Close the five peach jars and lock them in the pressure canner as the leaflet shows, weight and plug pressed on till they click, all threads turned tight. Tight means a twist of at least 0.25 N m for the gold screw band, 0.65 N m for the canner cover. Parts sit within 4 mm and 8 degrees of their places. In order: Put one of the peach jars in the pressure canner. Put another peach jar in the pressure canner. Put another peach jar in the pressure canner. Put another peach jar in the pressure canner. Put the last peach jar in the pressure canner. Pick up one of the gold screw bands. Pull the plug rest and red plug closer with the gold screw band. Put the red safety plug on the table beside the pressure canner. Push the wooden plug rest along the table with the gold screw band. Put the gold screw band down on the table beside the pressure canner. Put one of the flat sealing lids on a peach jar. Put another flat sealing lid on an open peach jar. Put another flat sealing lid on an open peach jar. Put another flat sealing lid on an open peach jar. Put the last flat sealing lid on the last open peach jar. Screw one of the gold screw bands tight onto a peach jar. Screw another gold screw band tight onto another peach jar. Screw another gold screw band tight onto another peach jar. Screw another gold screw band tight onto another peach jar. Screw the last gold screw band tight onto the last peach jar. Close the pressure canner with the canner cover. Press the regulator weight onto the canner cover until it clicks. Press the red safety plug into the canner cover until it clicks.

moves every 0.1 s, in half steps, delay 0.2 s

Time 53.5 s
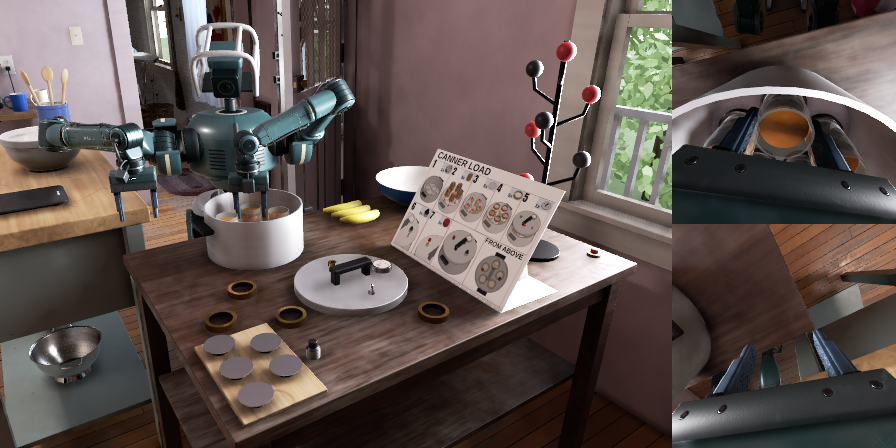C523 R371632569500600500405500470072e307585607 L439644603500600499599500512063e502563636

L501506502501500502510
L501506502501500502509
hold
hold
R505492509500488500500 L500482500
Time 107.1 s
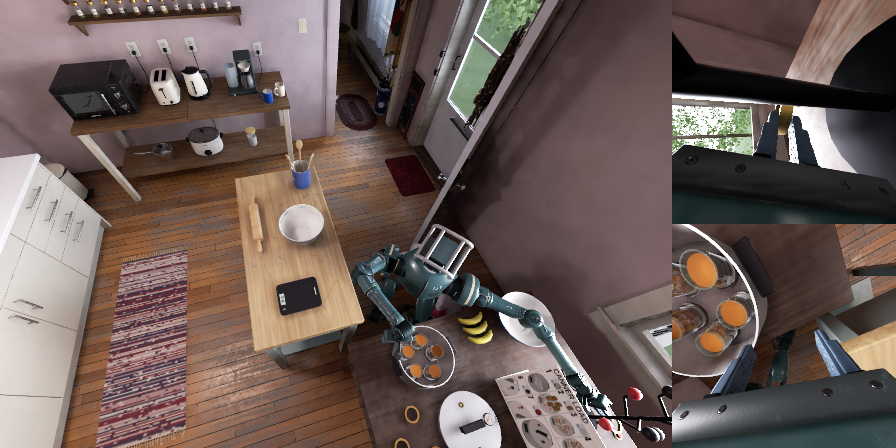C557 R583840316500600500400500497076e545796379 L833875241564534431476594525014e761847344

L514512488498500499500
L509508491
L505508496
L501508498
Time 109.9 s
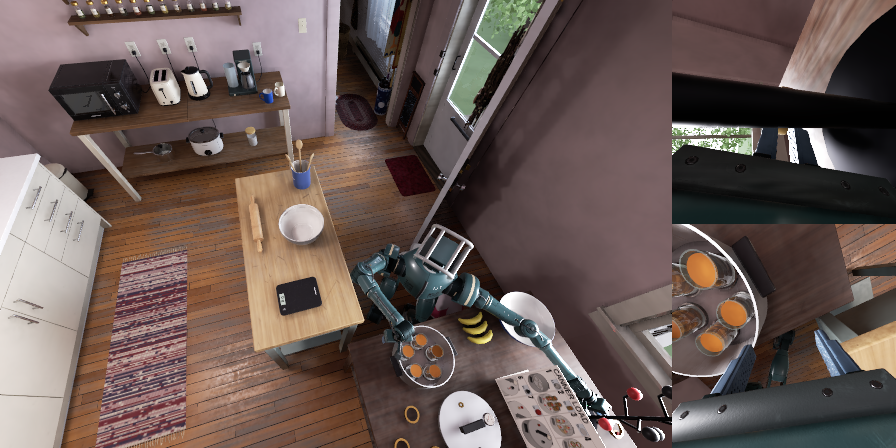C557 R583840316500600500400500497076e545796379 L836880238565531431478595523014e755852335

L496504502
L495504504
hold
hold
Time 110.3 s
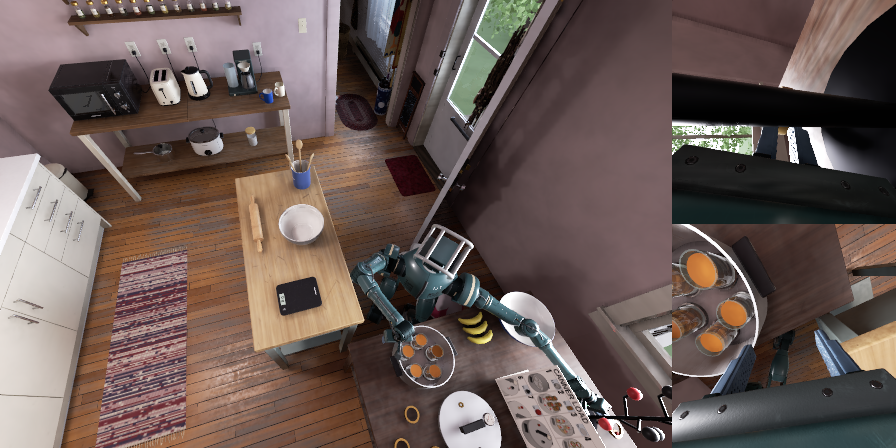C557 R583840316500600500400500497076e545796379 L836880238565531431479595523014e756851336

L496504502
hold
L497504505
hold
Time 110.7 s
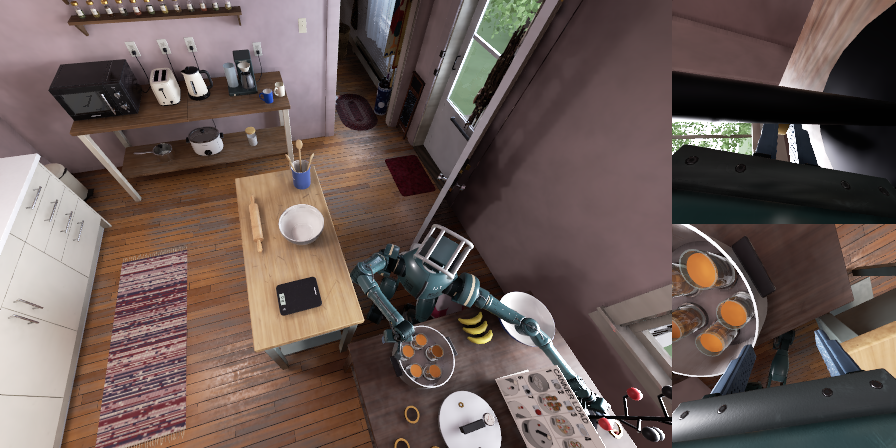C557 R583840316500600500400500497076e545796379 L835880239565531431479595523014e757851337

hold
L496502502
hold
hold
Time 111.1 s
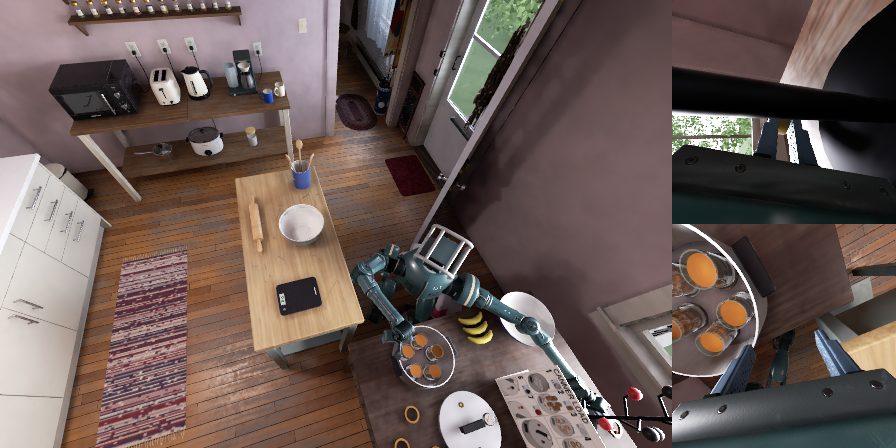C557 R583840316500600500400500497076e545796379 L835880239565531431479595523014e757850338

hold
hold
L498504503
hold
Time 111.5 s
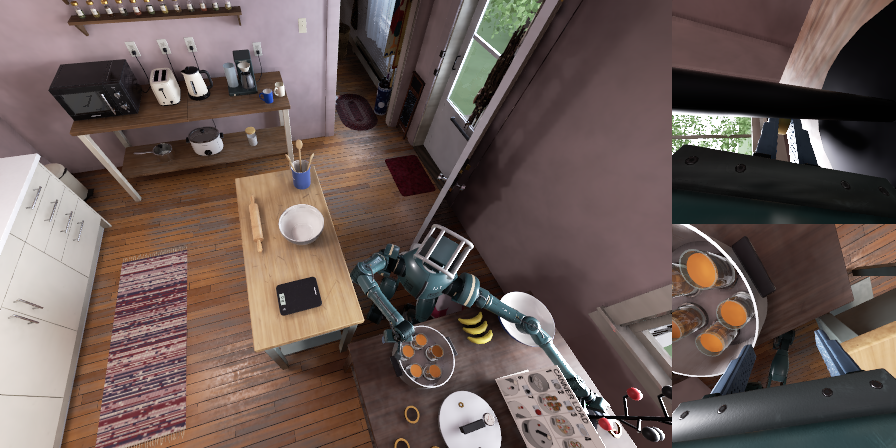C557 R583840316500600500400500497076e545796379 L835880239565532431478595523014e758850339

L495504504
L495504504
L497502505
L497502505
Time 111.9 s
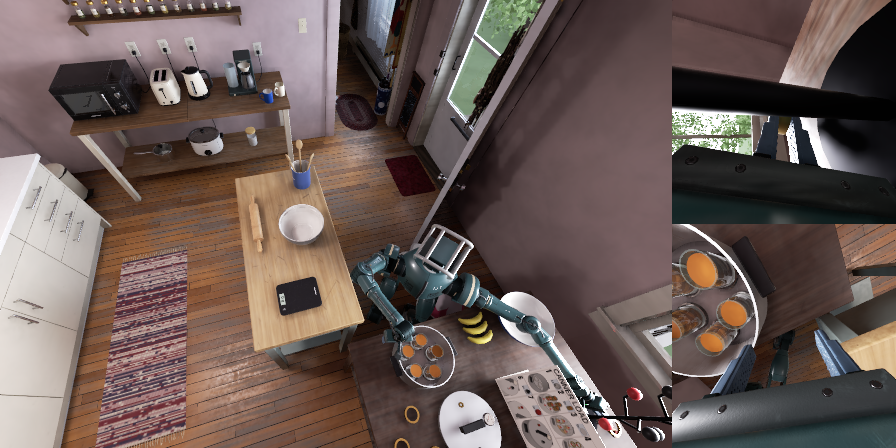C557 R583840316500600500400500497076e545796379 L834880240565531431479595523014e758850339

L497504505
L497504505
hold
L497504505
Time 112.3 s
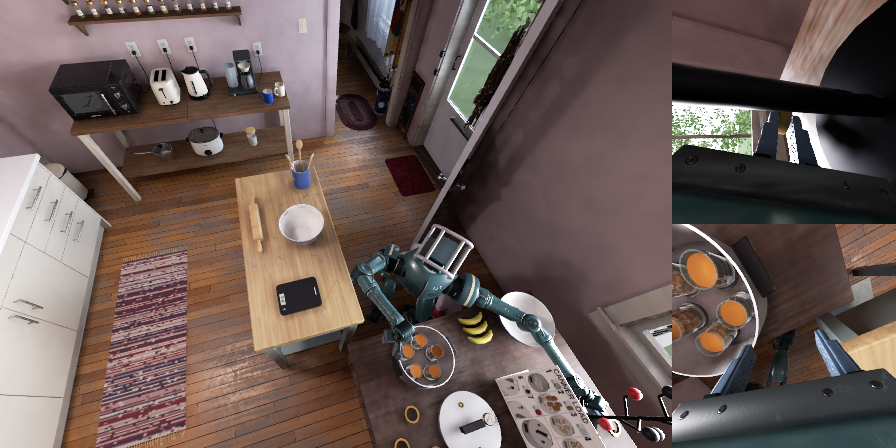C557 R583840316500600500400500497076e545796379 L834880241565531431479595523014e759849341

L495502504
L496500502
L499496502
L500492500503500502500
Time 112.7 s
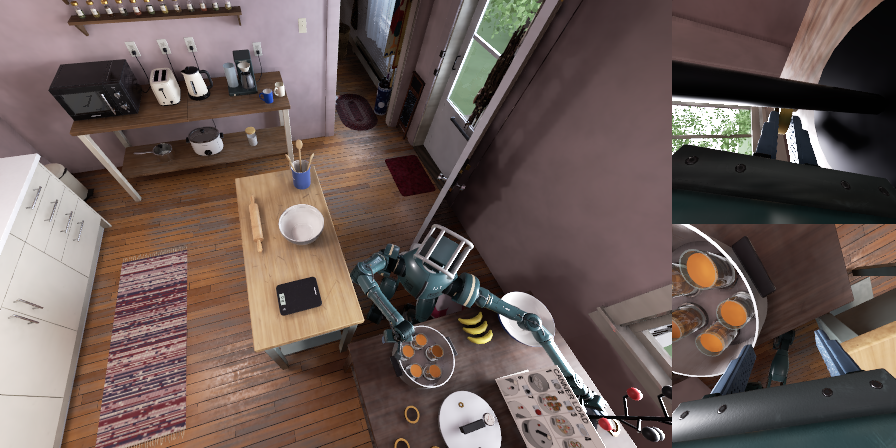C557 R583840316500600500400500497076e545796379 L833880241565532431478595523014e760848342

L502488497
L507490493502500501500
L512494489500500503500
L515496486502500501500
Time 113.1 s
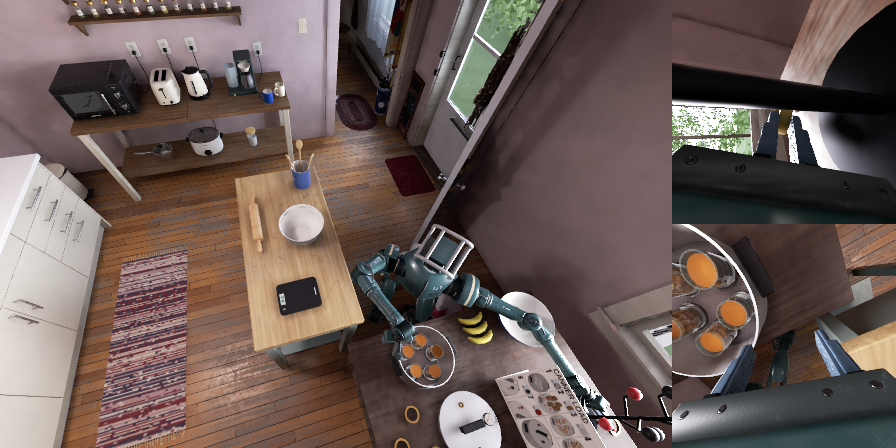C557 R583840316500600500400500497076e545796379 L834879241565534431477594525014e760848342

L512496486502500501500
L509498491
L504498498
hold
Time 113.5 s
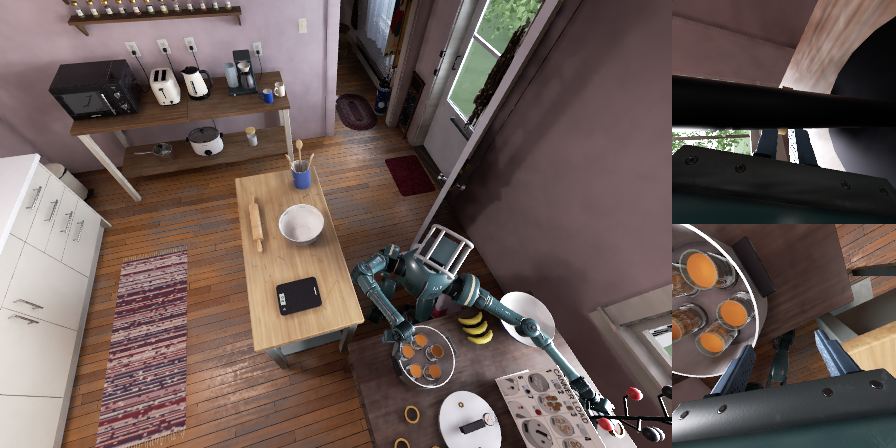C557 R583840316500600500400500497076e545796379 L836878238564536432475593526014e756850336

hold
L501504496
L502508494502500501500
L500512493
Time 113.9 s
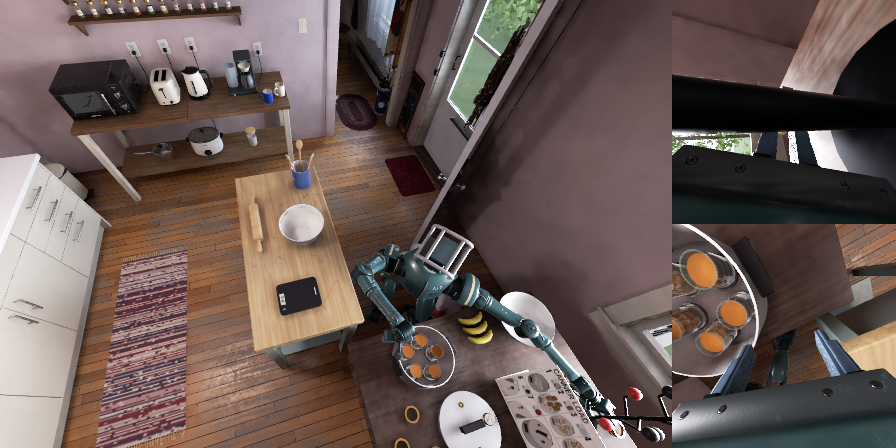C557 R583840316500600500400500497076e545796379 L836878238564535432476594526014e755851334

L501512498
L500514500
L500512500
L499508502
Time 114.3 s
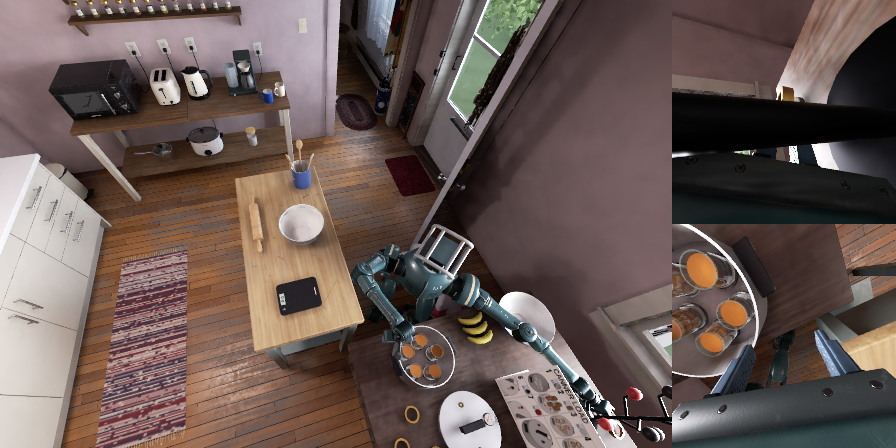C557 R583840316500600500400500497076e545796379 L837880237564536432475593526014e752853330

L497504505
L495502507
L494500505
L495496504
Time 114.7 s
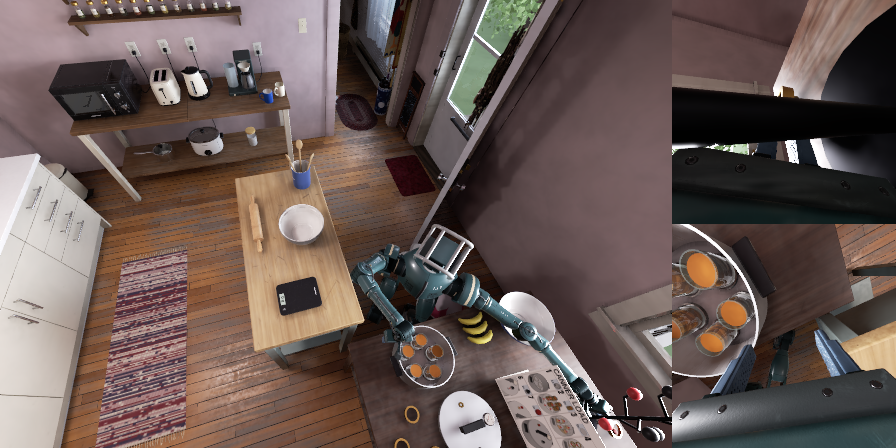C557 R583840316500600500400500497076e545796379 L836882238564536432475593526014e753853332

L498492503
L496492502
L497492505
L497494505
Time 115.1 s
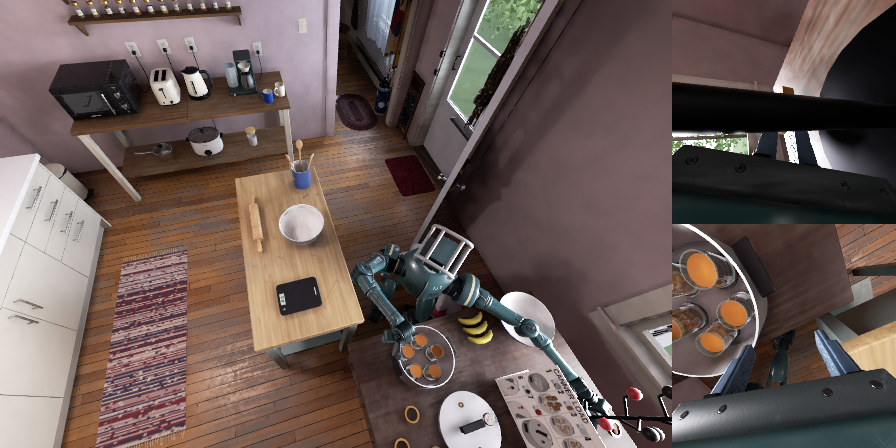C557 R583840316500600500400500497076e545796379 L835881238564536432475593526014e756851335

L497494505
L497494505
L495494504
L495496504
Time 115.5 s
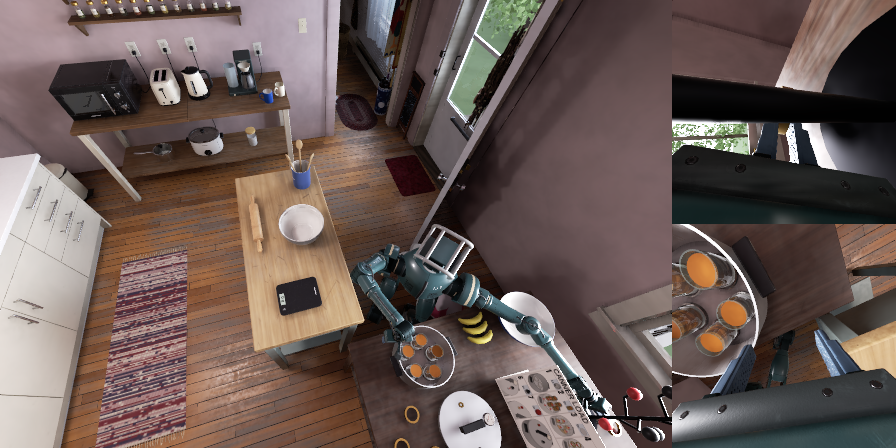C557 R583840316500600500400500497076e545796379 L834879240564536432475593526014e757850338

L497496505
L494496505
L494496505
L495496507
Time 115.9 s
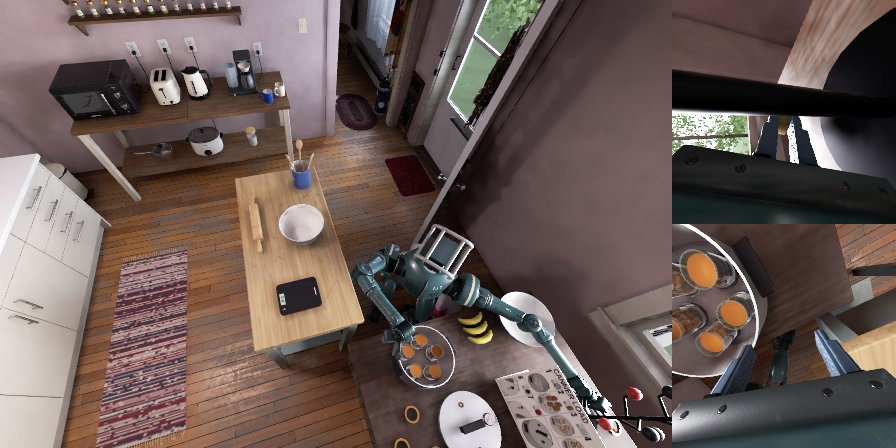C557 R583840316500600500400500497076e545796379 L833878240564536432475593526014e759848341

L494498505
L494498505
L495498507
L494498505
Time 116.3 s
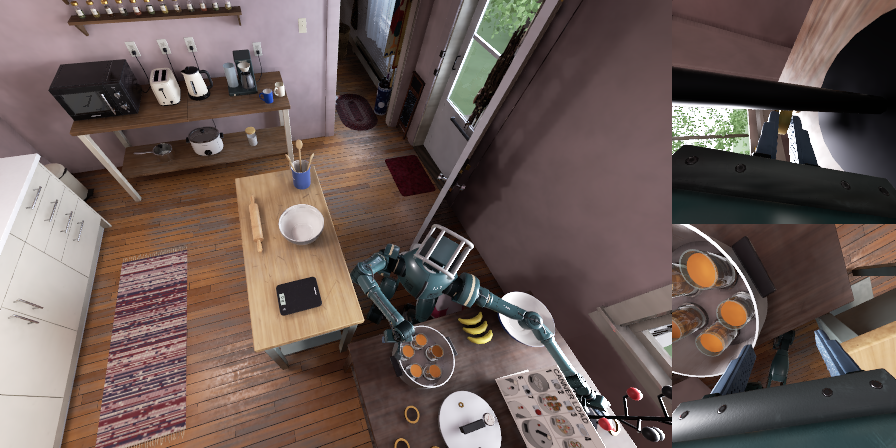C557 R583840316500600500400500497076e545796379 L832878242564536432475593526014e761847344

L494500505
L497500505
hold
hold
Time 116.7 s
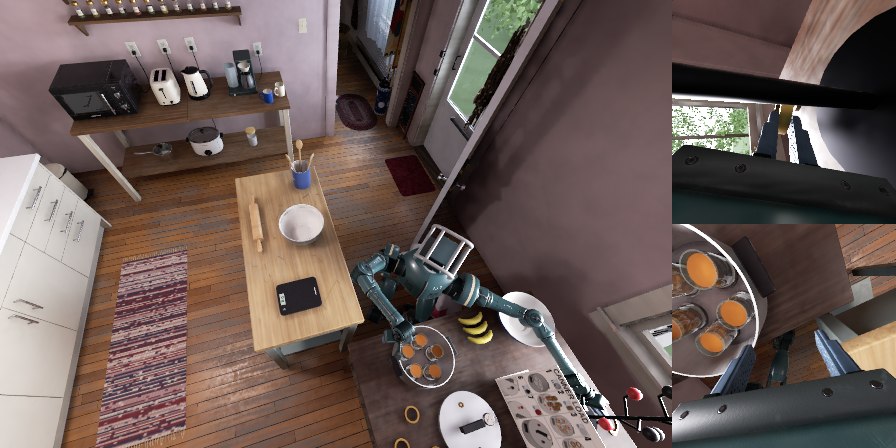C557 R583840316500600500400500497076e545796379 L831877243564536432475593526014e762846346

hold
L509500491
L518502481
L522504476
L521504478
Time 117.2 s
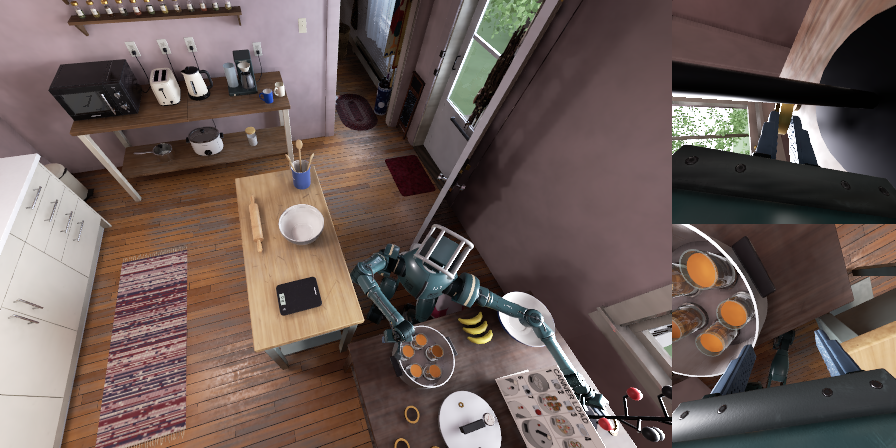C557 R583840316500600500400500497076e545796379 L832877243564536432475593526014e761846345

L516506484
L509510491
L505512496
L503514500
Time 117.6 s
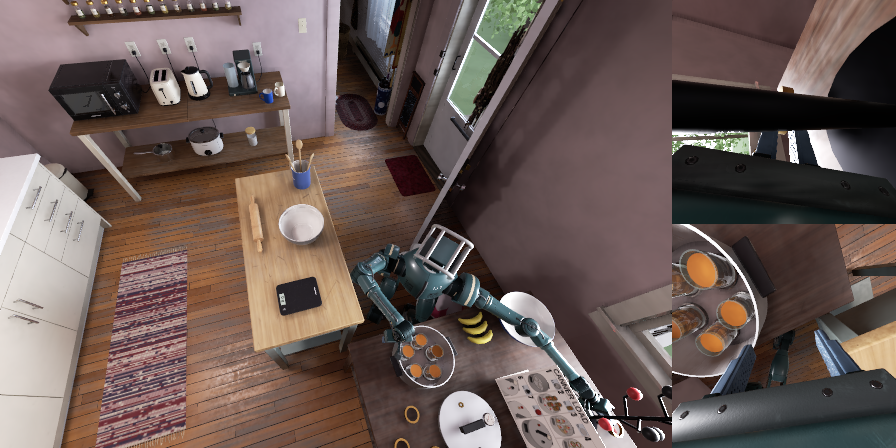C557 R583840316500600500400500497076e545796379 L836879238563536432475593526014e755851335

L499512502
L498510503
L497504505
L494502505
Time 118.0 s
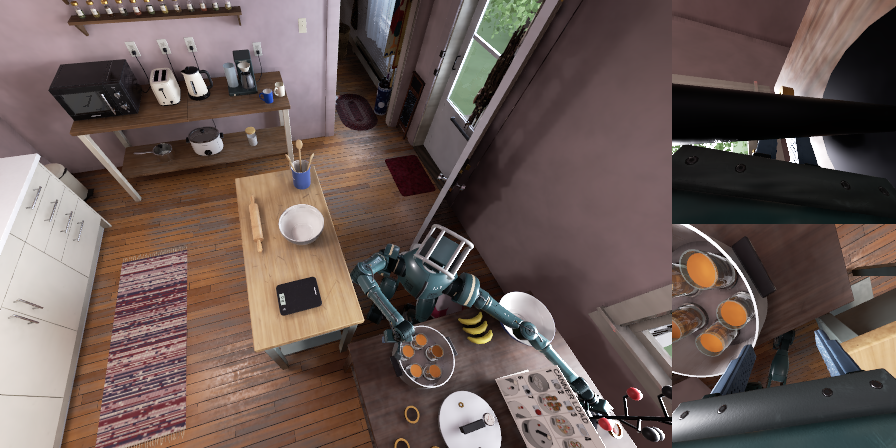C557 R583840316500600500400500497076e545796379 L836881238564536432475593526014e753852333

L495498507
L495496504
L497496505
L498496503
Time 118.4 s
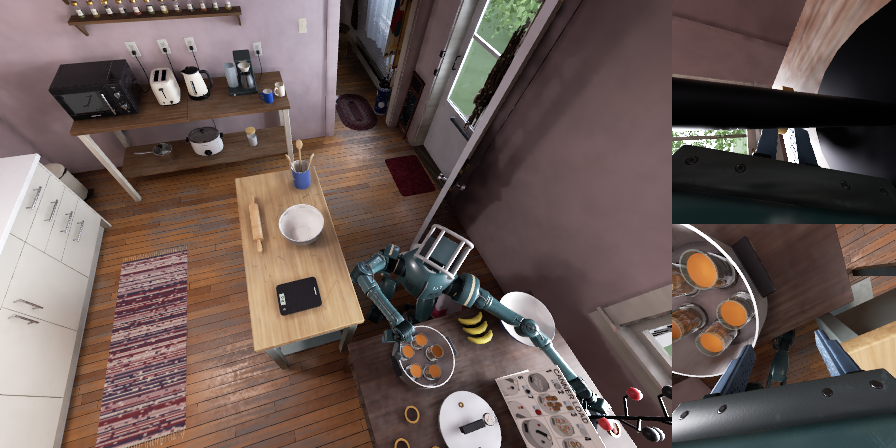C557 R583840316500600500400500497076e545796379 L835882239564536432475593526014e756851336

L498494503
L496494502
L498494503
L496494502
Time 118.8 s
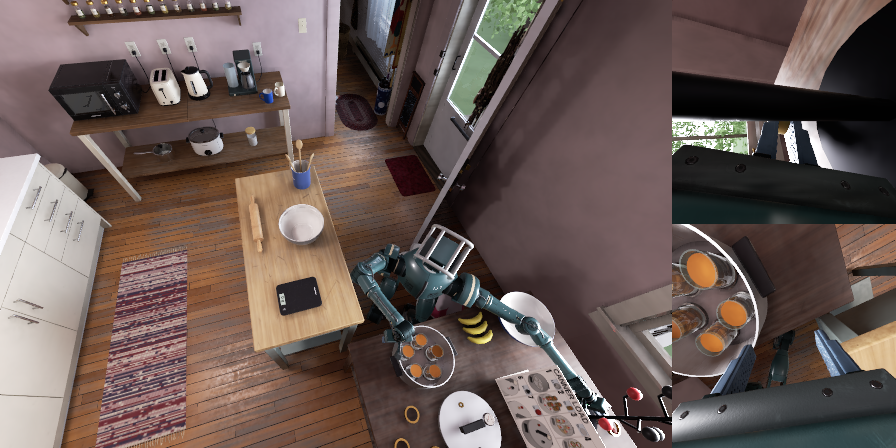C557 R583840316500600500400500497076e545796379 L835881239564536432475593526014e757850338

L498494503
L498496503
hold
L499500502
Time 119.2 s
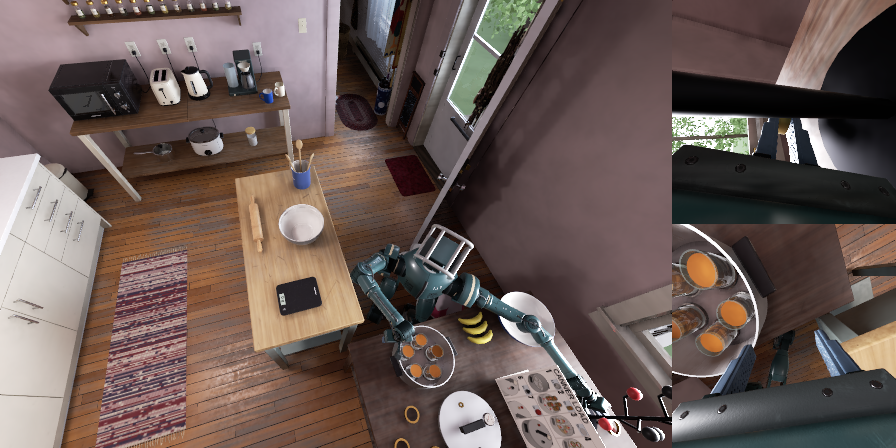C557 R583840316500600500400500497076e545796379 L834879240564536432475593526014e759849340

hold
hold
L498498503
L494496508
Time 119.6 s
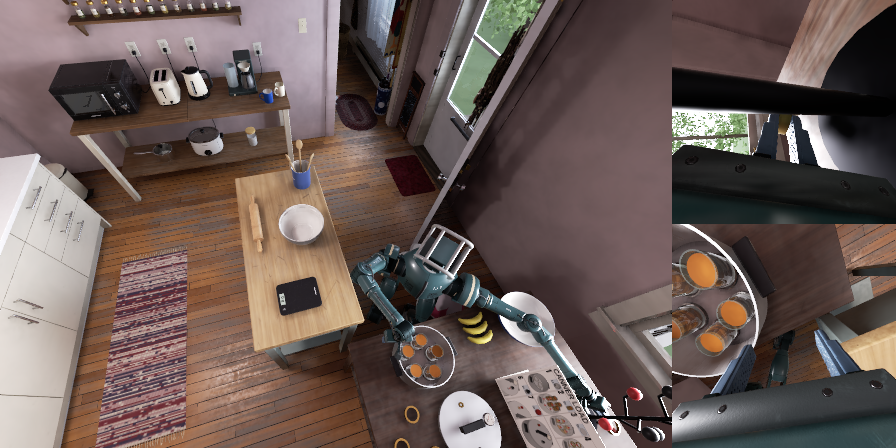C557 R583840316500600500400500497076e545796379 L834879241564536432475593526014e759849341

L491498513
L489500512
L494504505
L497506500
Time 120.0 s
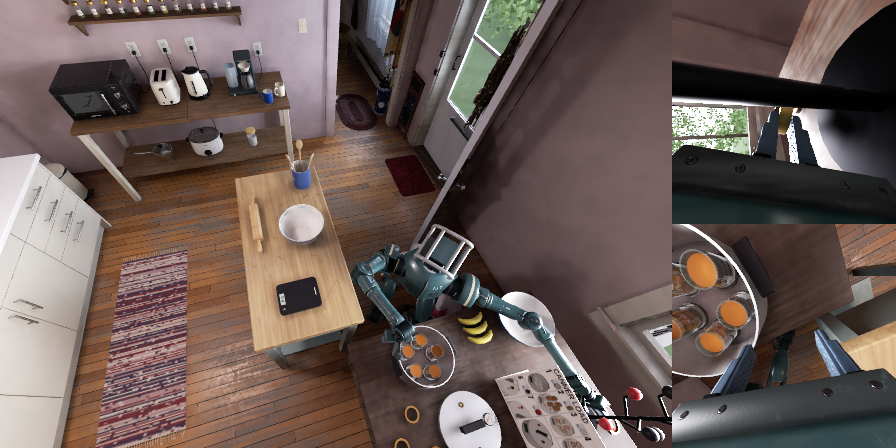C557 R583840316500600500400500497076e545796379 L832879242564536432475593526014e761847344

L500508500
L500506500502500501500
L500506500
hold
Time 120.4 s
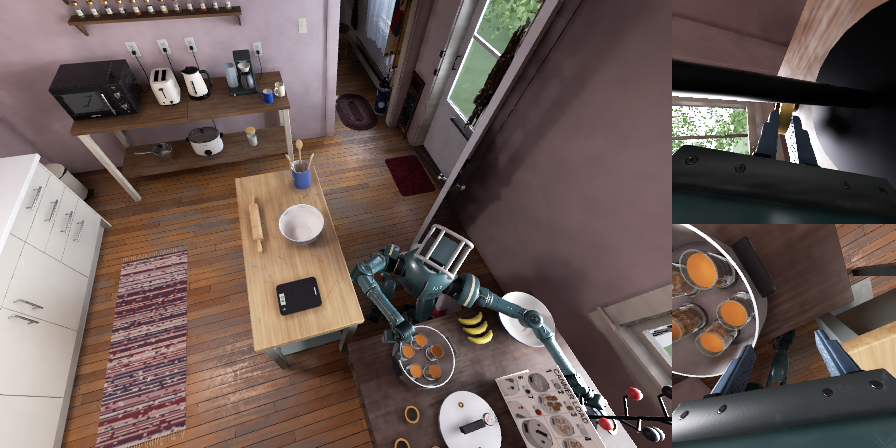C557 R583840316500600500400500497076e545796379 L832879243564536432476593526014e761846345

L499506502
L498506503
L497506505
L495506504
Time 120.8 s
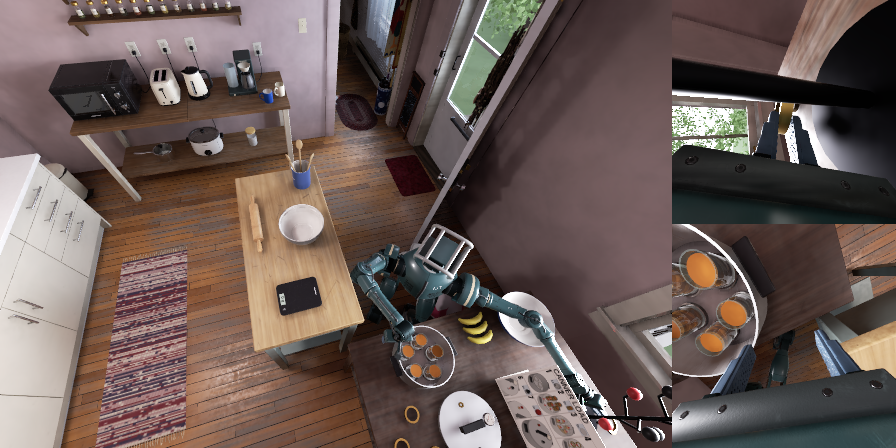C557 R583840316500600500400500497076e545796379 L832879243564536432475593526014e761846345

L495504504
L495504504
hold
L496504502
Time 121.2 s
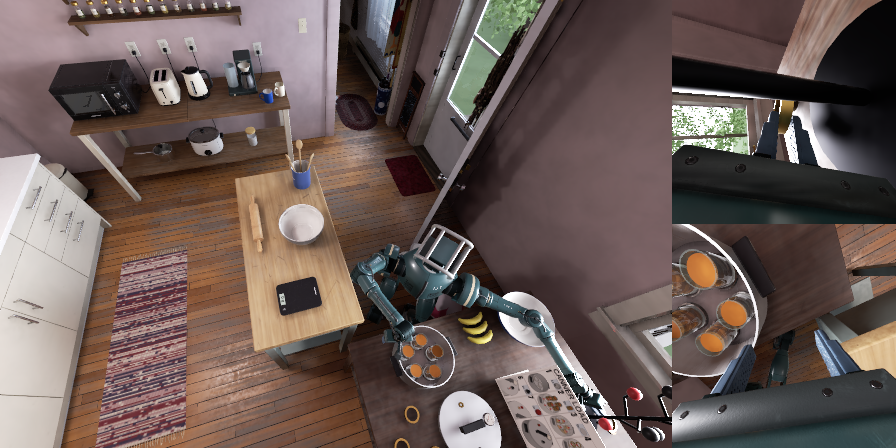C557 R583840316500600500400500497076e545796379 L831880243564536432475593526014e762846346

hold
hold
hold
L499502502
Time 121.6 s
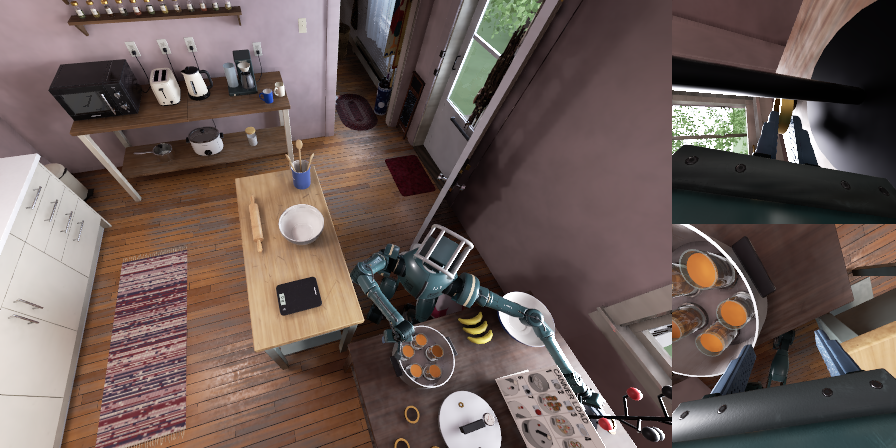C557 R583840316500600500400500497076e545796379 L831880244564536432475593526014e762845347

hold
L498502503
L498502503
L498502503
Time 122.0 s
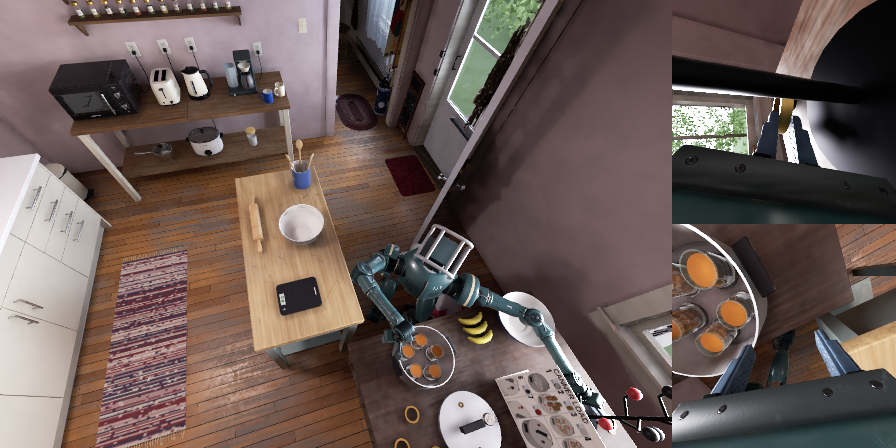C557 R583840316500600500400500497076e545796379 L830880244564536432475593526014e762845347

L496502502
L496502502
L498504503
hold
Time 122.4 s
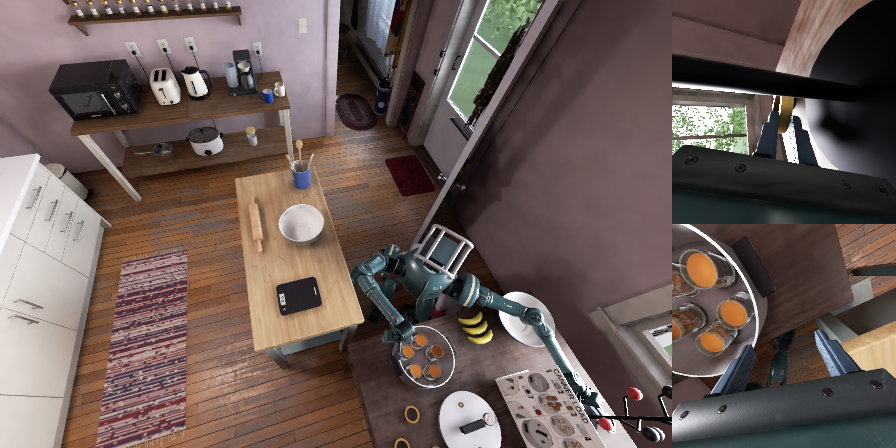C557 R583840316500600500400500497076e545796379 L830880245564536432475593526014e763845348

hold
hold
hold
L501496498
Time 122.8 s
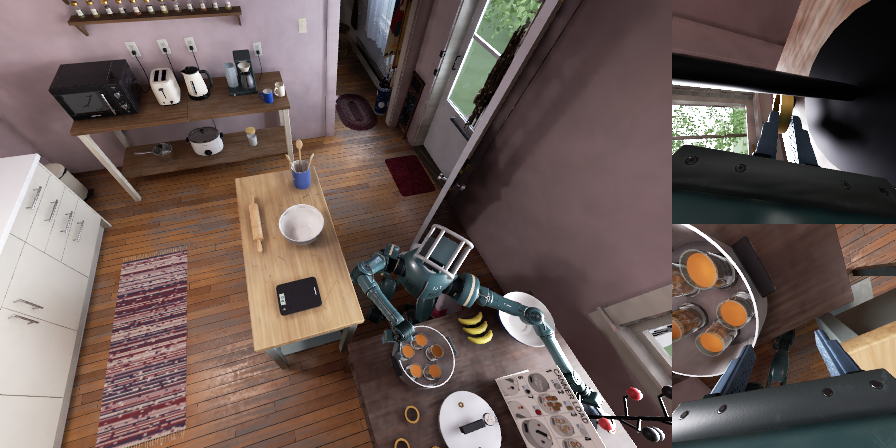C557 R583840316500600500400500497076e545796379 L830880245564536432475593526014e763845349

L503490495503500502500
L511488488
L518490481503500502500
L522496476503500502500
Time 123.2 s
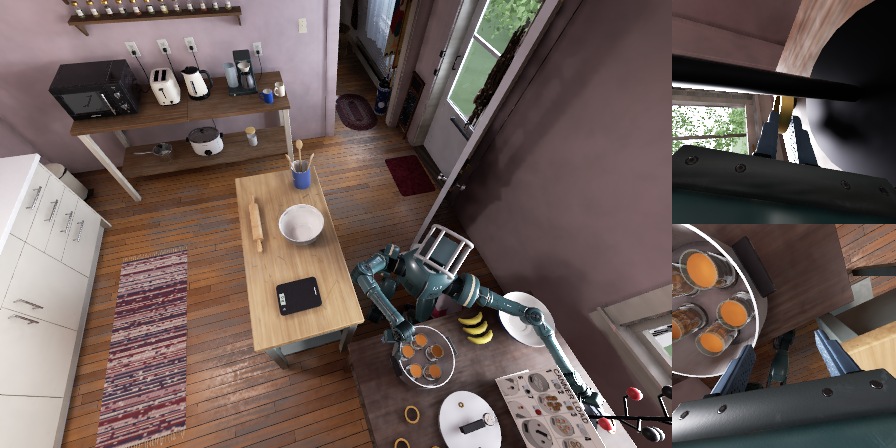C557 R584840316500600500400500497076e545796379 L830880245563537432475593527014e763845348

L521502478503500502500
L515508486
L507512493
L503514500
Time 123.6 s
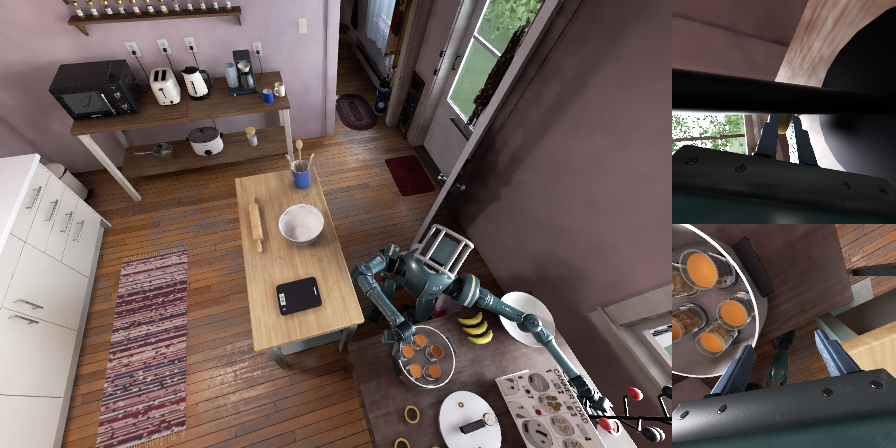C557 R583840316500600500400500497076e545796379 L834879240562540433472591530014e758849339

L499514502
L495510507
L494504513502500501500
L495500518
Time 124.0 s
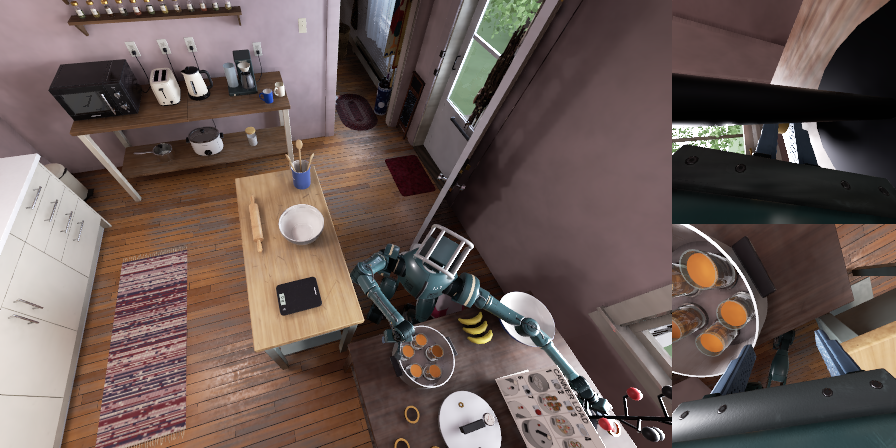C557 R583840316500600500400500497076e545796379 L835882240563540433473591530014e756851337

L496498524500500503500
L497498529502502504500
L497498532
L497500532503502502500
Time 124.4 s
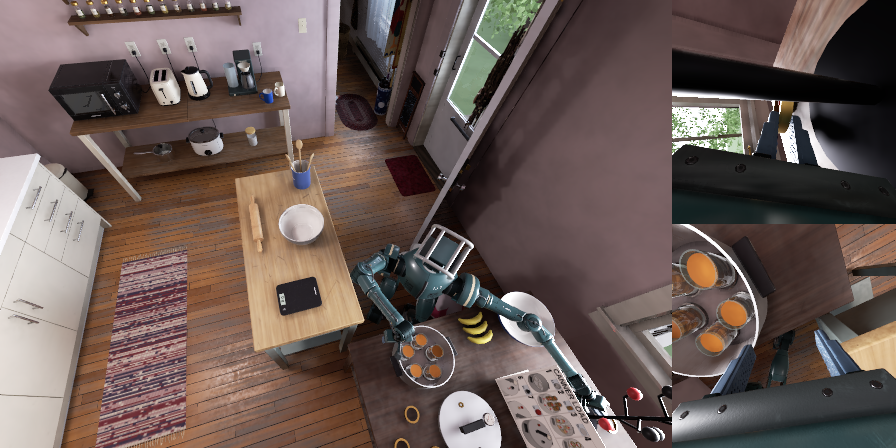C557 R583840316500600500400500497076e545796379 L834882243562541434472591530014e760848343

L497500532
L496498534503502502500
L496498534
L497498532502502504500
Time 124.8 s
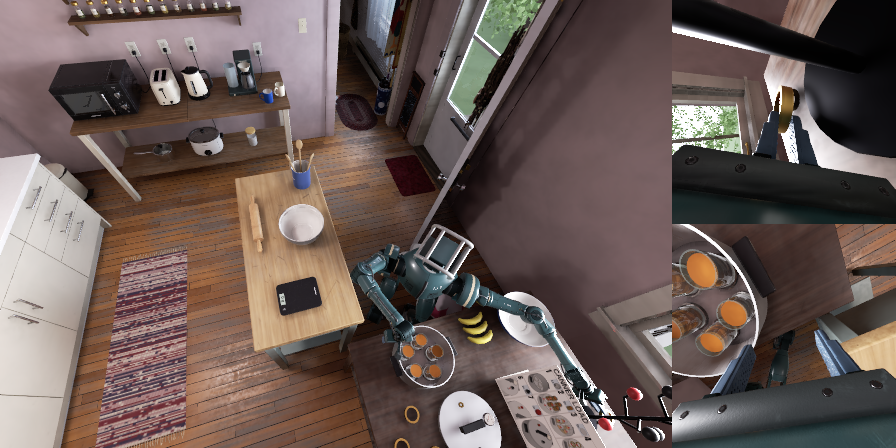C557 R583840316500600500400500497076e545796379 L833882250561543434471590532014e764843351

L500500532502502504500
L499500533503502502500
L497498532503502502500
L497498532
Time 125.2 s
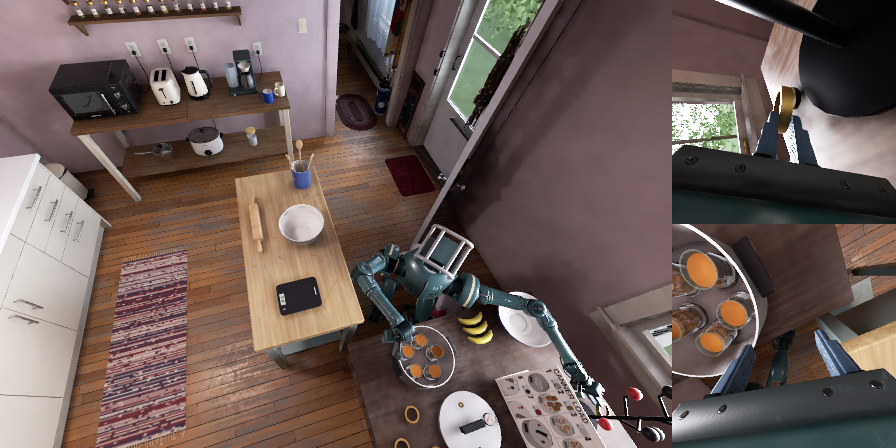C557 R583840316500600500400500497076e545796379 L833881257559546433469589534014e766838358

L499500533502502501500
L497500532503504502500
L497498532
L497498532503502502500
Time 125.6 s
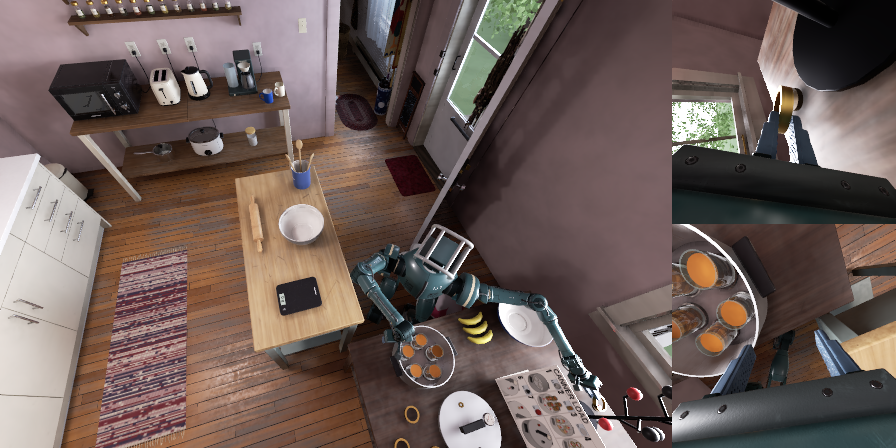C557 R583840316500600500400500497076e545796379 L832881264558547433469588536014e767834364

L499498529
L499500519
hold
hold
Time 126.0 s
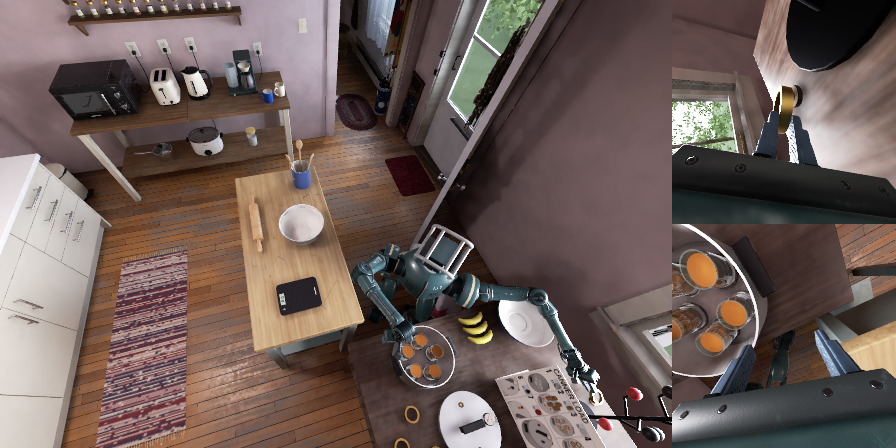C557 R583840316500600500400500497076e545796379 L832881271556550433468587538014e767830370

hold
L502488497
L504478498
L502470501502500501500e499492504
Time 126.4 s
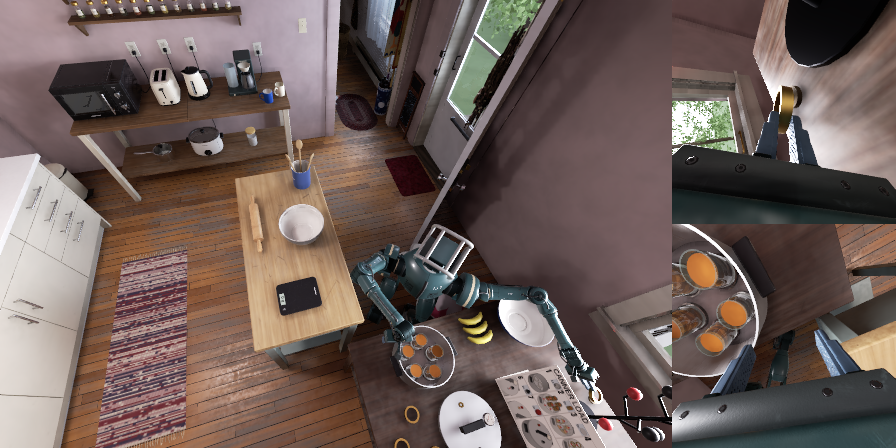C557 R583840316500600500400500497076e545796379 L832881271556550433468587538014e767830371

L499462504505500503500
L495452507505500506500
L491444509507500507500
L491444509510500507500
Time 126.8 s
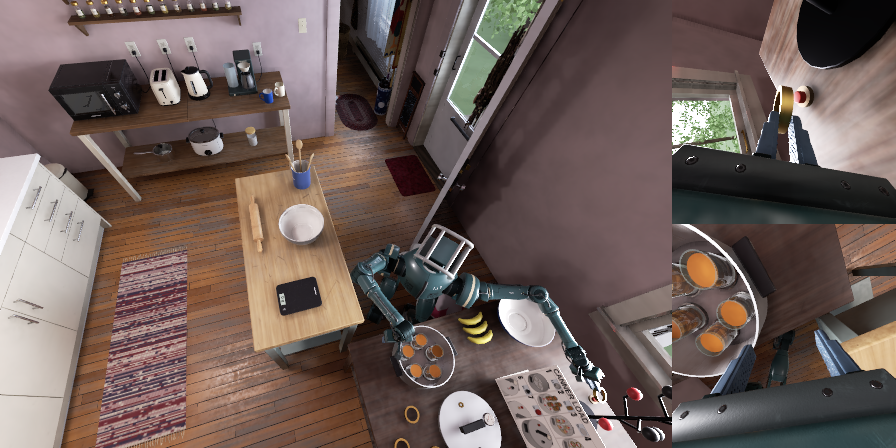C557 R584840316500600500400500497076e545796379 L832873272555552435467585540014e767828371

L493452510508500506500
L495474507
L499490502
hold
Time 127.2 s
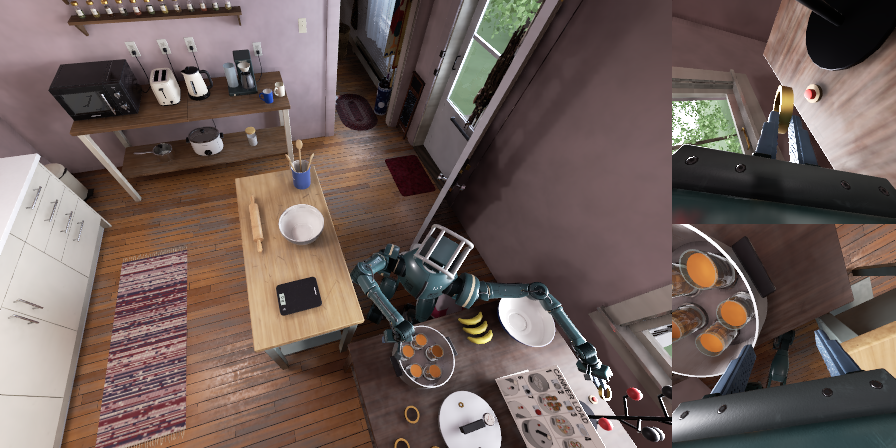C557 R583840316500600500400500497076e545796379 L830863274552558438463581545014e766825373

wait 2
L496500495 B500500502
L490500486502502501500 B500500505
L484500477502504501500 B500500508
L479500468500504500500 B499500511
